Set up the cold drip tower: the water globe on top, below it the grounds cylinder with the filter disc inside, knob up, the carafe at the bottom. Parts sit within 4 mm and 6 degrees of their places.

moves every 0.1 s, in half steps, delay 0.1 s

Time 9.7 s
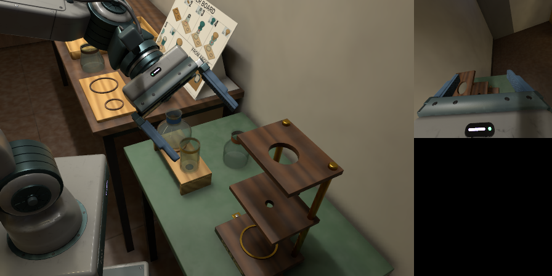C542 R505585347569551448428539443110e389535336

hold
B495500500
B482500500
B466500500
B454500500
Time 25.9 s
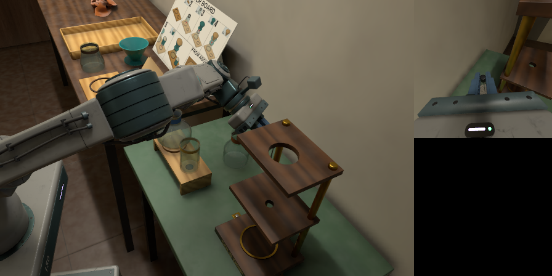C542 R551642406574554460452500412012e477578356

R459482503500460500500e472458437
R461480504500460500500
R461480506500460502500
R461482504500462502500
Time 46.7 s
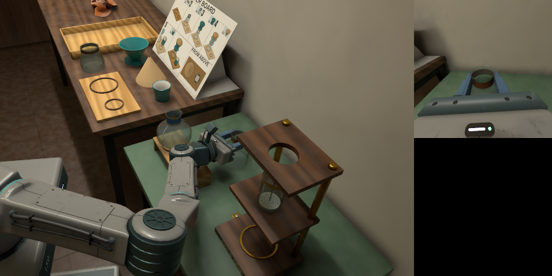C542 R536673447575517564565500424045e485630327

R500500500500500500490
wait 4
R500488500
R500476500
R500460500
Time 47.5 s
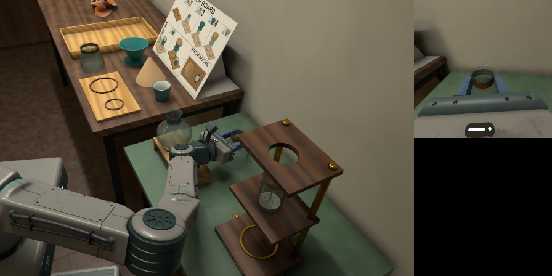C542 R536671447575517564565500424045e485629327

R498450500
R500448500
R500454500
R500466498
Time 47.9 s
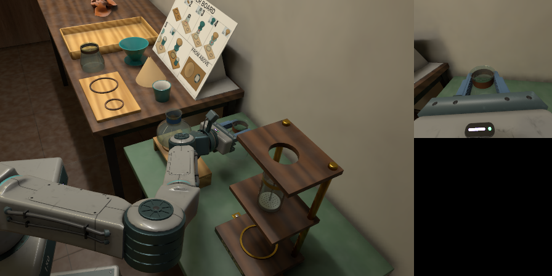C542 R536661447575517564565500424045e485622327

R500478500
R500488500
hold
hold
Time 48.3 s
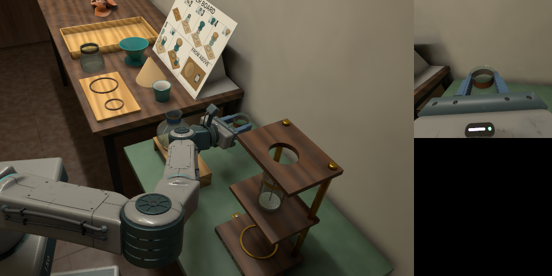C542 R536657447575517564565500424045e485618326

hold
R492496489500498500500
R482492475500494500500
R469484456500488500500
R459482441500486500500
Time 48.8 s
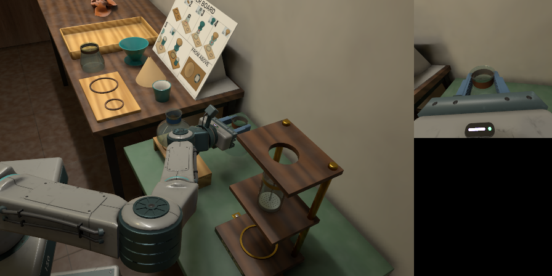C542 R534657444574517565566500425045e484617323

R450480425500484500500
R447480416500484500500e446474398
R448482410500486500500
R450488409500488500500
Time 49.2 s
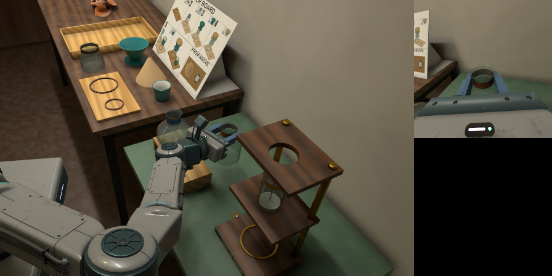C542 R524652429566517573574500433045e475612304

R453490405500490500500
R455492403500492500500
R457492404500494500500
R461496402
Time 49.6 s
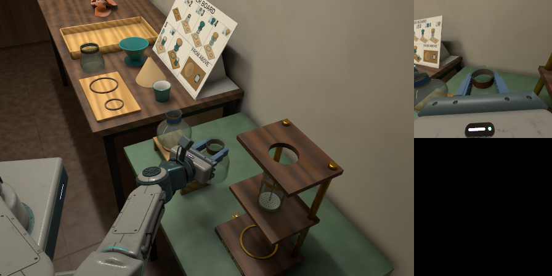C542 R514650409561517577578500438045e458611283

R472502398500506500500
R485510394500514500500e399510439
R496518392500522500500
R506524391500526500500
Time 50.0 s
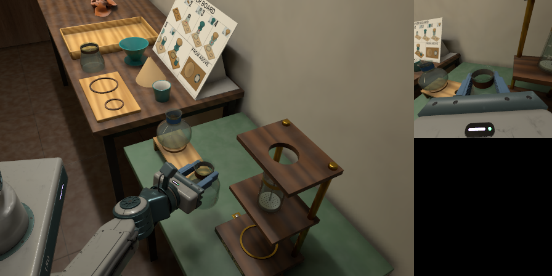C542 R508650388564517575576500435045e436613267

R512528392500530500500
R515530395500532500500
R518528406500530500500e446516485
R521526420500528500500
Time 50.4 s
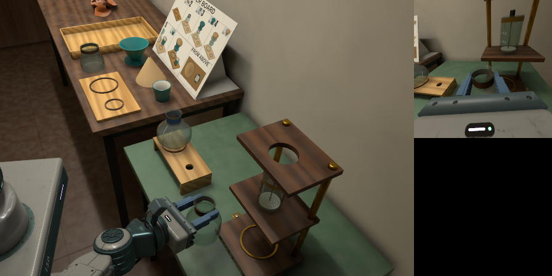C542 R510656365578517560561500421045e418618260

R527522446500522500500
R530516468500514500500
R526508490
R520504503500502500500
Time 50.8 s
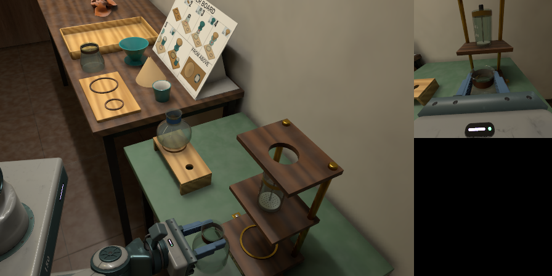C542 R515661353587517547548500412045e414621259

R511500506
R506500503
hold
hold
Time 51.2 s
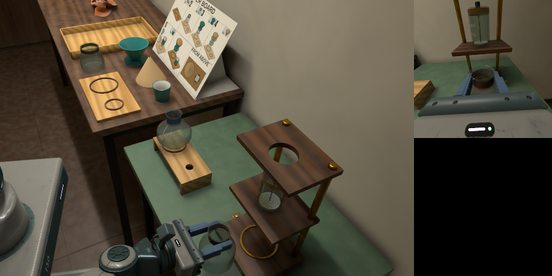C542 R518661353587517546547500412045e417622259

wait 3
R511504506
R524510514
R539514523
R546514526
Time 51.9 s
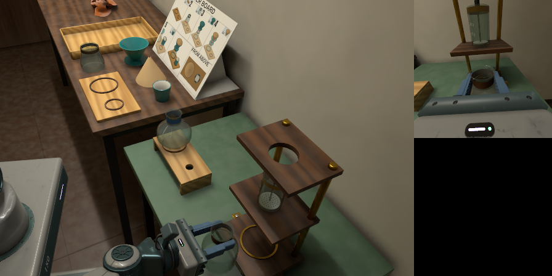C542 R521662355587517546547500412045e420623260

R550510529
R552504529
R552500529
R552498529
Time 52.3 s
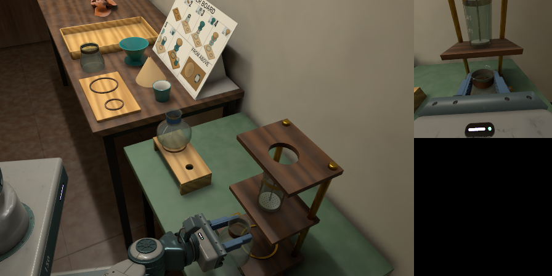C542 R531665360587517546547500412045e432625265

R552498527
R550500527e552492531
R541500523e542496527
R530502517e532502517
